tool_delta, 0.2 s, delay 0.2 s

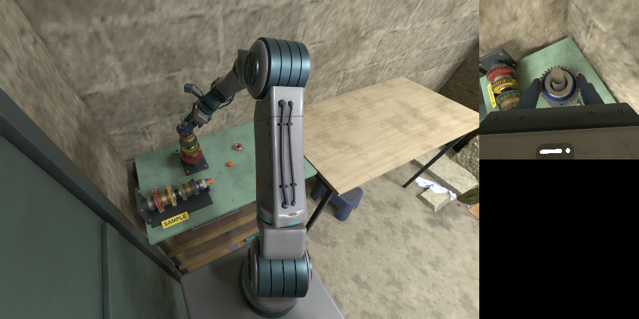R -216 515 619, -71 70 -3, -3 0 100, 62. Camera 747, 0 76 66, 100 0 0

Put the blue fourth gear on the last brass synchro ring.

R487500513500500500490
